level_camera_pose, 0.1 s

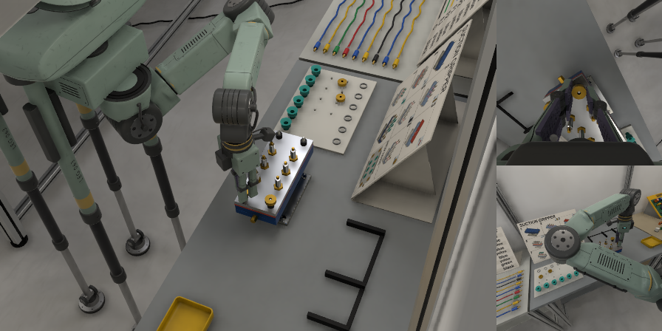R -91 1062 860, 0 100 0, -53 0 85, 23. Base. Camera 2029, -6 75 66, 100 8 0
R477765465500600500447500585023 B500500500

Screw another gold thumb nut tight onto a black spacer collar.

R477765465500600500451500587009
